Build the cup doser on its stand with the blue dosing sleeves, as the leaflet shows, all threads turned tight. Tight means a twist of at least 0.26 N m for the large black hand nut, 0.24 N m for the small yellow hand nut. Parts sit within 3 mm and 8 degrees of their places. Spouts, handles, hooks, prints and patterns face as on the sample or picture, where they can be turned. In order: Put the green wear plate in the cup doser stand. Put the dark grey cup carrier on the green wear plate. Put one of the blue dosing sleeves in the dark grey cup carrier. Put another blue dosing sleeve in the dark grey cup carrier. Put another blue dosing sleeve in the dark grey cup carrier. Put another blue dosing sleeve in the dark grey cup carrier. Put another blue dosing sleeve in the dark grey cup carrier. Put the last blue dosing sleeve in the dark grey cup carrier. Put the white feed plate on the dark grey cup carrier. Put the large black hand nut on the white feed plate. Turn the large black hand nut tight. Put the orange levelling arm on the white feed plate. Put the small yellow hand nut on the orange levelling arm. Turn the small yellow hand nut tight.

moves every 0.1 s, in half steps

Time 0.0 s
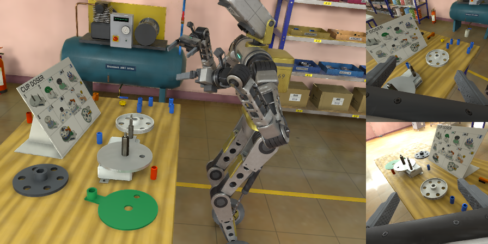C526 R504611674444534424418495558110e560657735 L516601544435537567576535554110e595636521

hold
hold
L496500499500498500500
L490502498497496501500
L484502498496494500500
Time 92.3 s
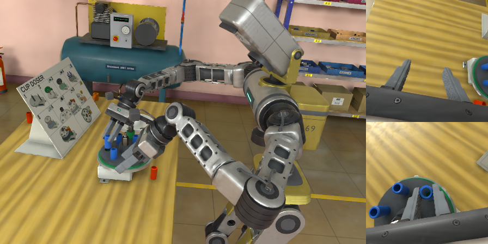C526 R445659526460577450422500562022e517611605 L471630448433574506509500600060e550608389

R500518500
R500520500
R500520500
R500516500
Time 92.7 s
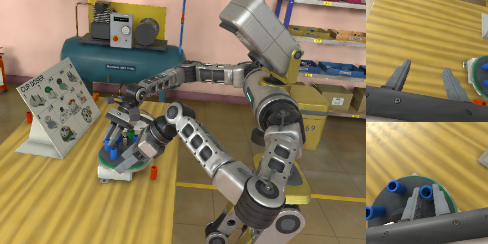C526 R445662526459576450422500563022e517612605 L471630448433574506509500600060e550608389

R500510500
hold
hold
R500502500501500498512
hold
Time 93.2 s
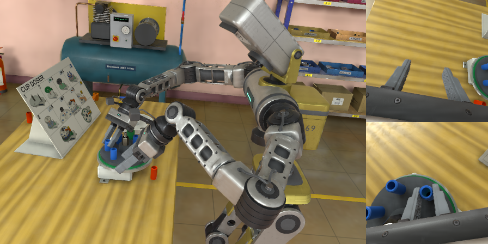C526 R445663526460577450422500563031e517613605 L471630448433574506509500600060e550608389

R500500500500500500500
hold
hold
hold
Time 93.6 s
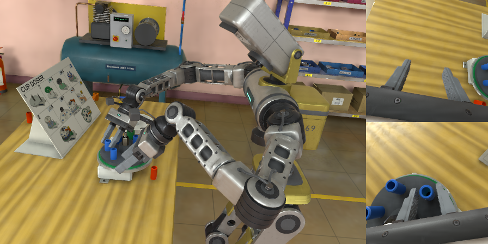C526 R445663526460577450422500563034e517613605 L471630448433574506509500600060e550608389

Re501512498
Re507532498
Re510548495
Re512552492
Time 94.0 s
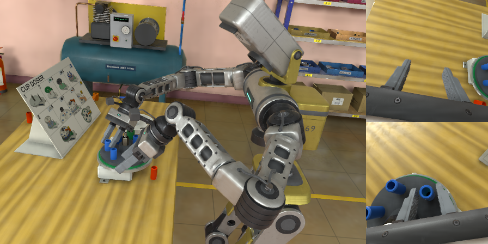C526 R445663526460577450422500563034e518619605 L471630448433574506509500600060e550608389

Re511552487
Re513550484
Re512550479
Re513550477
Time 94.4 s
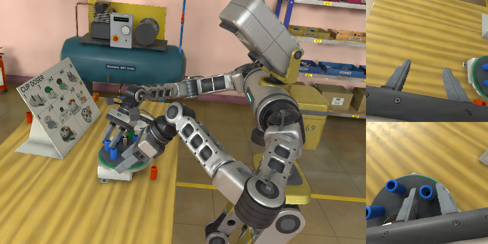C526 R445663526460577450422500563034e521629601 L471630448433574506509500600060e550608389

Re513550473
Re512548468
Re514546465
Re513544462
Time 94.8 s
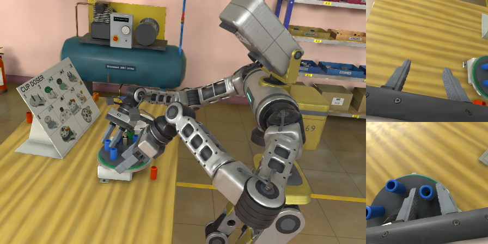C526 R445663526460577450422500563034e524640595 L471630448433574506509500600060e550608389

Re510532469
R500502500
hold
hold
hold
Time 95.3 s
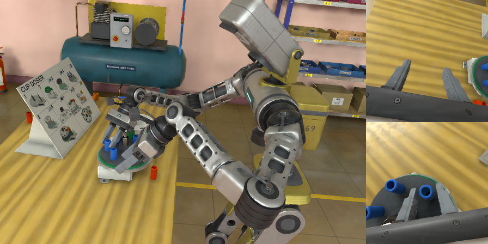C526 R445664526460577450422500563034e525644591 L471630448433574506509500600060e550608389

R500486500
R500468500
R500444504500504500500
R504426512500510500500
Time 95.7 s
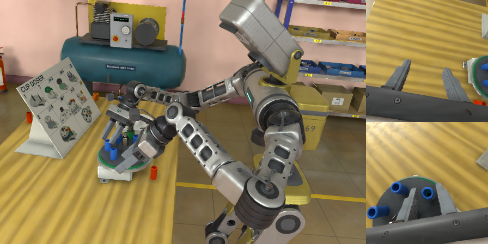C526 R445657526459577450423500564034e523641592 L471630448433574506509500600060e550608389

R512416535500518500500
R522420558501524498500
R531436579501526498500
R537450592501526498517e529494557
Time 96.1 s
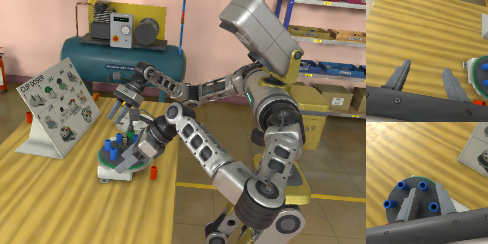C526 R450641537452577458434500575034e524636599 L471630448433574506509500600060e550608389

R542466600501526498500e539500558
R544476603501528498500
R545486605501528498500
R544492607501526498500
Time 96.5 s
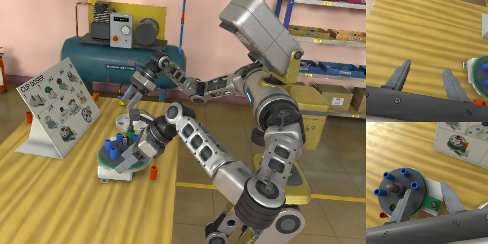C526 R459635559445577469451500587051e533636613 L471630448433574506509500600060e550608389

R546496608501526498500
R546500608501526498500
R547504606501526498500e578490554
R544508607501526498500
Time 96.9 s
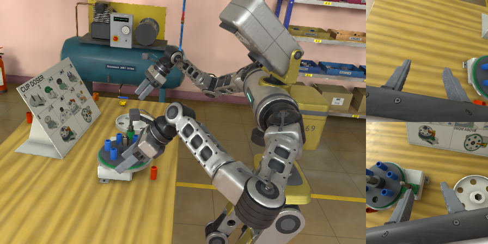C526 R468635582441578480468500595051e549634626 L471630448433574506509500600060e550608389

R544512607501528496500
R547514606501528498500e591480538
R547518606501528498500e587492523
R545520605501526498500e578508509
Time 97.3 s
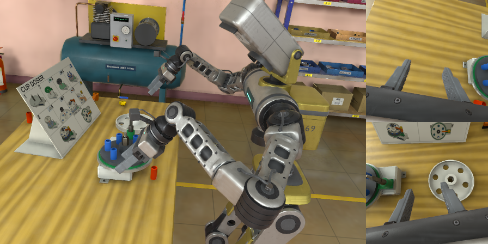C526 R478637605439579492488501599051e568631634 L471630448433574506509500600060e550608389

R545524605501526498500e567526494
R547530604501528498500e559538482
R547534606501528498500e552540477
R545538604501528496500e544536476
